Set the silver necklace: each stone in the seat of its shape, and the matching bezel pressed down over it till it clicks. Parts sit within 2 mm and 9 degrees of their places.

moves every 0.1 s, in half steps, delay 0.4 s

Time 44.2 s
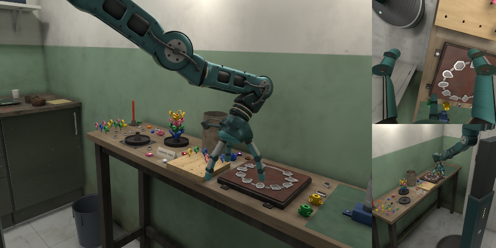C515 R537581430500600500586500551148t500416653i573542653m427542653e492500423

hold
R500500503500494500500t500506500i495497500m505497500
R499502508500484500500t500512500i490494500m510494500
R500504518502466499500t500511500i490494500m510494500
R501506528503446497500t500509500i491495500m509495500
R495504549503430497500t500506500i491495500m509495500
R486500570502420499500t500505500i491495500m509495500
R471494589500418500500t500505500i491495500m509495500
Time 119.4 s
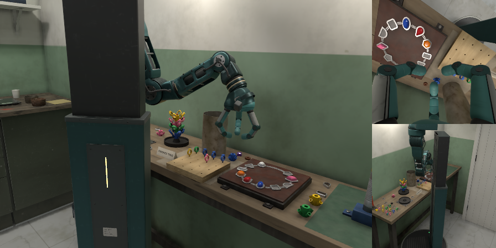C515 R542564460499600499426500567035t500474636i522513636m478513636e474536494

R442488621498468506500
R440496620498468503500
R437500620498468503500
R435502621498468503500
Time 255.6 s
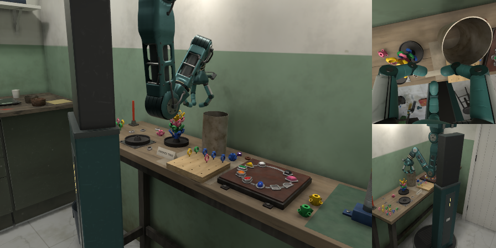C515 R509554517499600497515497401031t500476636i521512636m480512637e483541462

R378530539503474500500
R381542539503474500500
R385554538506474500500
R388562536507476502500
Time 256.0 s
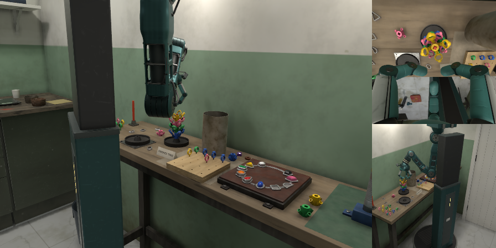C515 R482556527500600494533494406031t500476636i521512636m480512637e481541465

R392570535505476503500
R400578534505478503500
R407582533504478502500
R413580530503480503500
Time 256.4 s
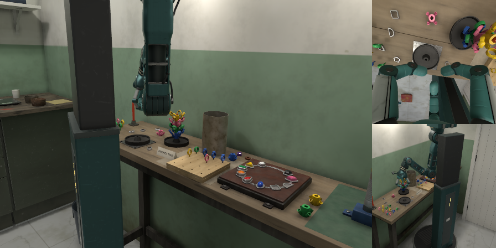C515 R457564535502600496550496414031t500476636i521512636m480512637e478540468

R429564524503484503500
R451546516503488503500
R472528511
R487514506501498502500
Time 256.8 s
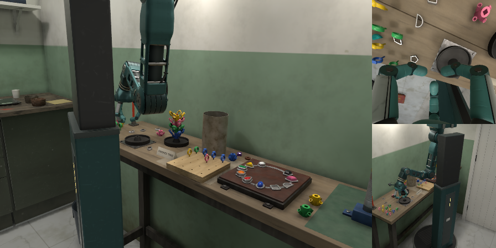C515 R435581543502600499564498423031t500476636i521512636m480512637e473540472

R494506502
hold
hold
hold
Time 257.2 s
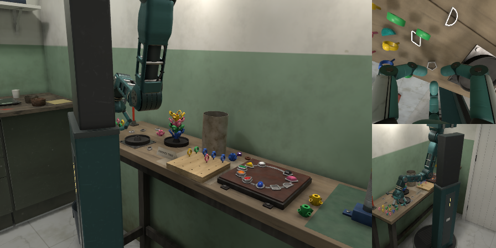C515 R424591547500600499571499429031t500476636i521512636m480512637e469538477

hold
R500512500
R500526500
R500532500
R500528500
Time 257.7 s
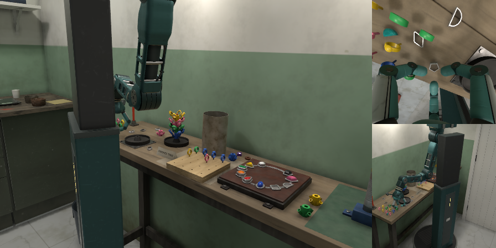C515 R423592547500600500571500429031t500476636i521512636m480512637e469538478

R500520500
R500510500
hold
hold
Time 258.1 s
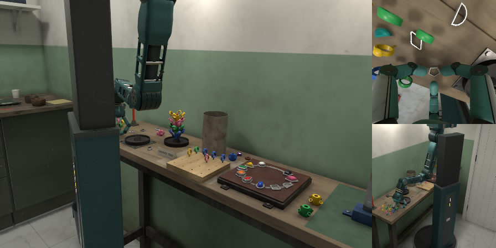C515 R423597547500600500571500429031t500476636i521512636m480512637e469538478

R500500500t500504500i498499500m502499500
Rt500506500i496498500m504497500
hold
Rt500504500i496498500m504497500
Rt500503500i496498500m504497500
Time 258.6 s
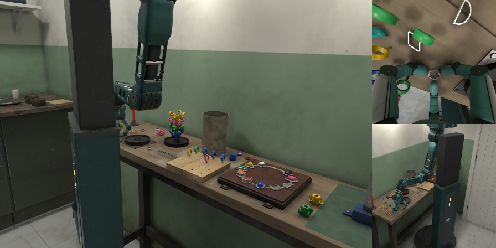C515 R423599547500600500571500429031t500476636i521512636m480512637e469538478

Rt500499500i498499499m502499499
Rt500501498i496498497m504498497
Ri496497496m504498496
hold
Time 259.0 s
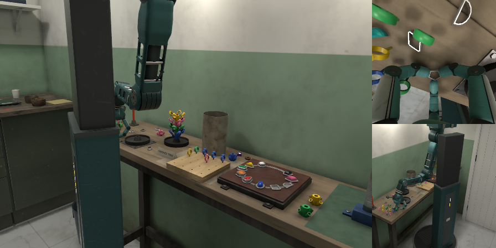C515 R423599547500600500571500429022t500482637i517510637m483510637e469538478

hold
R500488500m503498498
R503474497
R515450495500506500500
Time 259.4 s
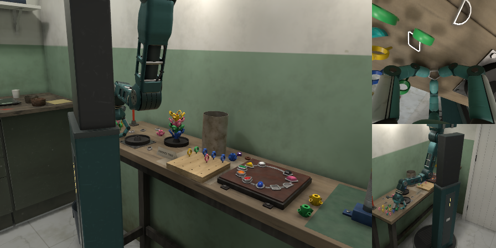C515 R423599547500600500571500429021t500481636i517510636m484509636e469538478

R530430492500512500500i496497498
R558420484497516500500
R583416476497518500500
R596420470496518498500
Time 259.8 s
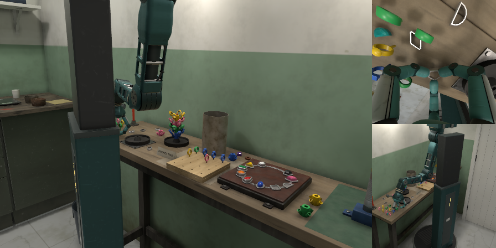C515 R423595547500600500570500429021t500481636i517510636m484509636e469538477

R603426467496518498500
R606432464496520498500
R608436463496522495500
R612444462496524495500
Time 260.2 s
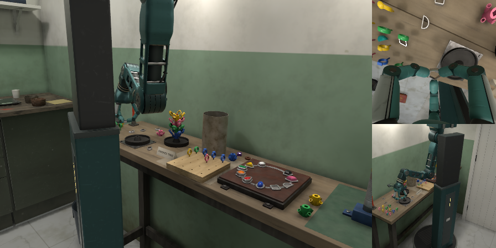C515 R437577543499600499561500421021t500481636i517510636m484509636e473540473

R616452460495526497500
R619464461496526498500
R621474459496526498500
R624484457496524498500i497497497
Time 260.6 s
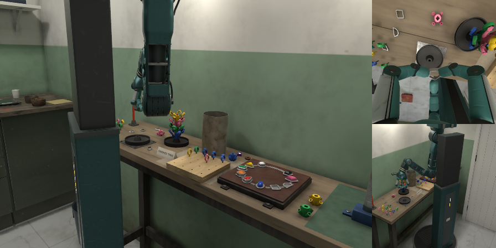C515 R460563535500600498548498412021t500481636i517510636m484509636e478541467

R625492455499524498500i497497497
R624496451500526497500i497496497
R623498447503526497500i497496498m502497499
R618496441505526496500i497496498m502497499
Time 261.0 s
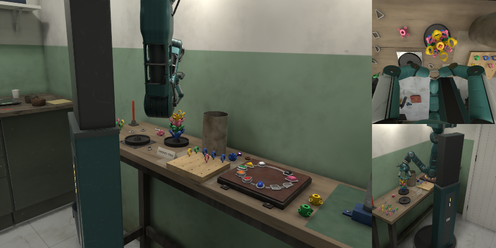C515 R486555526499600495530496405021t500481636i517510636m484509636e481541464

R614496433506526495500i497496498m502497499
R610498426508526493500i497496497m502497498
R605502420509528492500i497496497m502497498
R601512415508526493500i497496497m502497498
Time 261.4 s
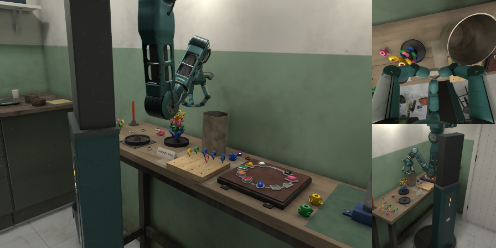C515 R513554515499600498511498401021t500481636i517510636m484509636e483541462

R597522414505522496500i497496497m502497498
R594534413502520499500i497496497m502497498
R592546413498520501500t500502498i497496497m502497498
R587556414496518501500i497496498m502497499
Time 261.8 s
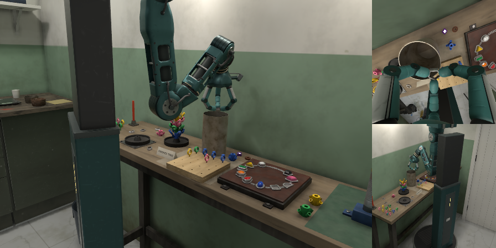C515 R536554498502600504491504401021t500481636i517510636m484509636e486541461

R583562413494516502500i497496498m502497499
R580564415494516502500i497496498m502497499
R579566417494514502500i497496498m502497499
R577568418496514501500i497496498m502497498
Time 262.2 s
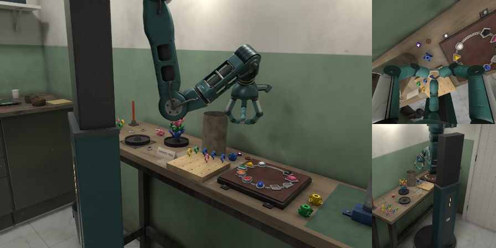C515 R556562480502600505476505403021t500481636i517510636m484509636e492540459

R574566423497514500500i497496498m502497498
R558554439497512500500i497496497m502497498
R539538456496508498500i497496497m502497498
R525522473497504497500i497496497m502497498
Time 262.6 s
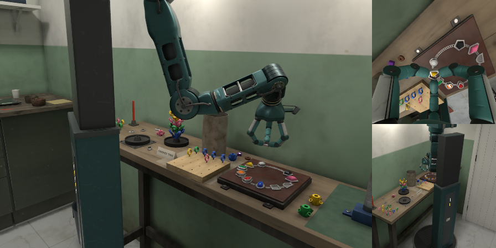C515 R572576461500600501465501406021t500481635i517510636m484509637e502538455

R512512487i497496498m502497499
Ri497496498m502497499
R502502499i497496498m502497499
Ri497496497m502497498
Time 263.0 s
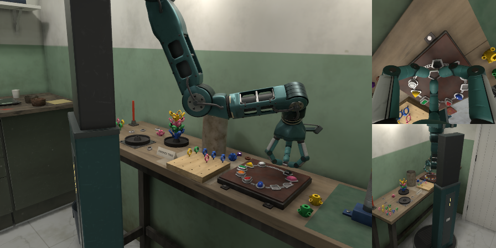C515 R583586449499600500458500409021t500481635i517510636m484509636e512535450

Ri497496497m502497498
Ri497496497m502497498
Ri497496498m502497498
Ri497496498m502497498
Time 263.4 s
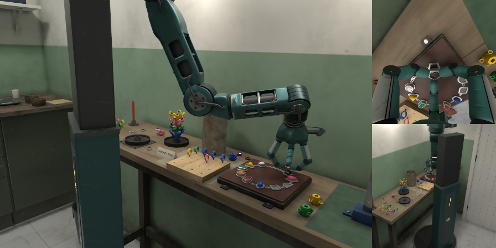C515 R584587448500600500458500409021t500481635i517510636m484509637e513534449

Ri497496498m502497498
Ri497496497m502497498
R500508500500496500500i497496497m502497498
R498514501500494500500i497496497m502497498
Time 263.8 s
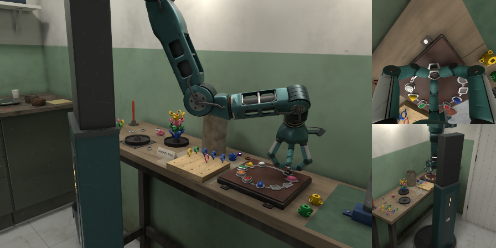C515 R584587448500600500458500409021t500481635i517510636m484509636e513534449

R500516500500496500500i497496498m502497498
R500514500i497496498m502497498
R500512500i497496498m502497498
R500508500t500502499i498497498m501498499
